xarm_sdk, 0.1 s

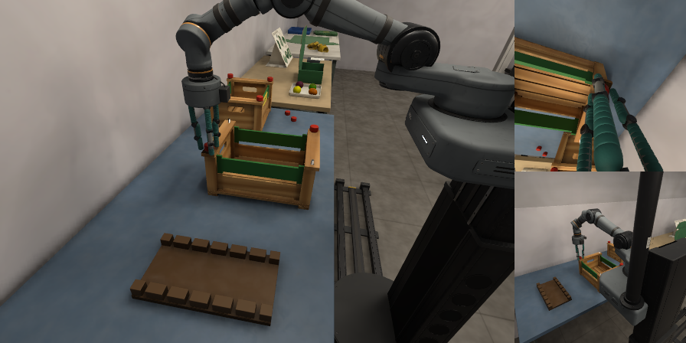R 684 19 962, -3 -2 -100, 46 89 -3, 40. Base. Camera 397 684 1361, 17 -81 -56, -97 -22 3
arm.set_servo_cartesian([684.3, 19.3, 962.4, -178.1, -1.0, 152.5])
arm.set_gripper_position(263)
base.move(0.0, 0.0, 0.0)

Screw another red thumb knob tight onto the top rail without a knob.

arm.set_servo_cartesian([684.7, 18.4, 962.5, -178.1, -1.0, 154.7])
